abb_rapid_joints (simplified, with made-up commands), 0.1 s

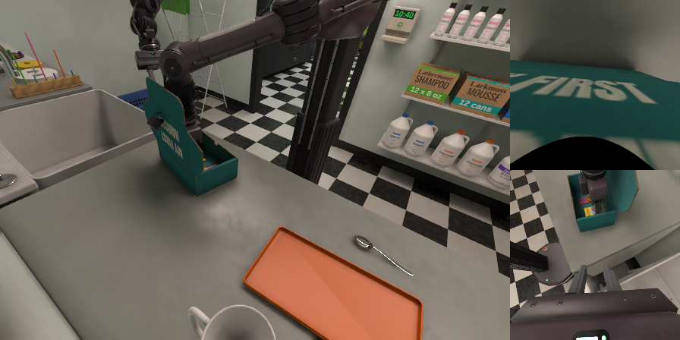R joints 89 70 -117 92 -43 28 36, 477 -293 150, 9 57 -82, 99 -15 0, 30. L joints 67 -12 -102 31 -67 -5 134, 534 -40 26, 1 0 -100, 0 -100 0, 44. Torso joints 937. Base. Camera 817 527 475, -57 -54 -62, -74 67 9
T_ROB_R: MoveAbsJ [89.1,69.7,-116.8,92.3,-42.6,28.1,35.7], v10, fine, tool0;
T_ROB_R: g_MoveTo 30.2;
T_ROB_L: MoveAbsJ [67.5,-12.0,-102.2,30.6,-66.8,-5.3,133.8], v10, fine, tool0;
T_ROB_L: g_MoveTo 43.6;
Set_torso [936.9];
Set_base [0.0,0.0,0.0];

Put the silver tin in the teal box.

T_ROB_L: MoveAbsJ [67.4,-12.5,-102.4,29.6,-67.0,-4.9,133.4], v40, fine, tool0;
T_ROB_L: g_MoveTo 58.6;
Set_base [-0.1,0.0,0.0];
